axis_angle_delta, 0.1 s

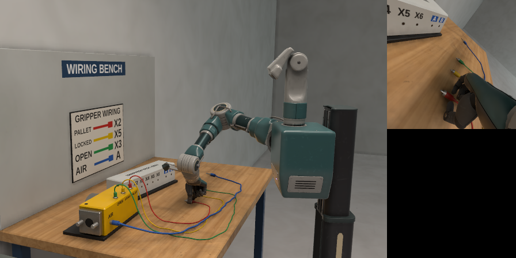R 394 -294 4, 0 0 -100, -27 -96 0, 9, tips 17 29 105, 18 64 106, 7 43 73, -10 41 66, -21 39 59. Base. Camera 321 1263 575, 5 -99 -16, -100 -5 1

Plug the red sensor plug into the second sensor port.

position: 0.0 0.0 -0.6; rotation: -0.12 -0.94 0.31 0.1; gripper: 0.4; thumb: 0.1 0.2 0.0; index: 0.0 -0.2 0.0; middle: 0.0 0.0 0.0; ring: 0.0 0.0 0.0; little: 0.1 0.0 0.0
base: 0.0 0.0 0.0
